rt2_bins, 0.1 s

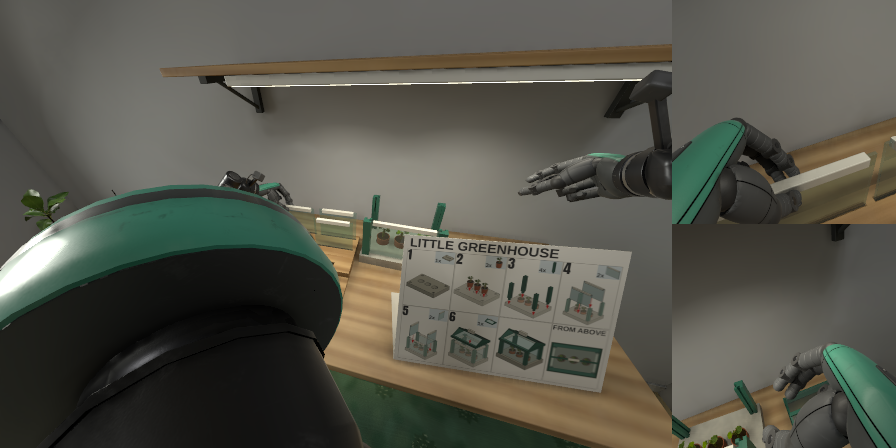R 588 227 368, -12 73 -67, 99 15 -1, 35, tips 15 22 124, 24 72 125, 6 72 125, -10 40 66, -21 39 59. L 255 793 144, 44 -25 -86, -71 -69 -16, 8, tips 15 -33 125, 24 -56 126, 6 -56 125, -10 -40 63, -21 -39 57. Base. Head 60 35. Camera 64 76 586, 39 70 -60, 86 -51 -4

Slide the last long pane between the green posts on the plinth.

0 128 128 128 128 128 128 161 128 128 128 128 128 128 128 128 128 128 128 128 128 128 128 126 126 135 128 128 128 255 128 128 128 128 128 128 128 128 128 128 128 126 129 127 127 128 128 128 128 128
